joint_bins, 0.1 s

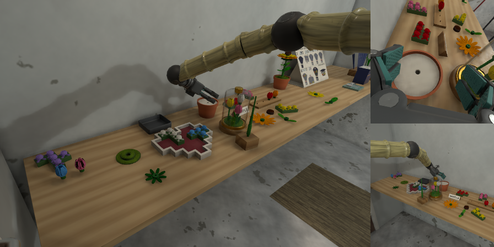R joints 86 22 53 46 71 97 132, 931 -471 129, -21 -80 -56, -97 25 0, 103. Torso joints 745. Base. Camera 261 361 555, 62 -62 -49, -69 -72 3

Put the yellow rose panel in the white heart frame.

128 133 127 127 127 125 126 226 128 128 128 128
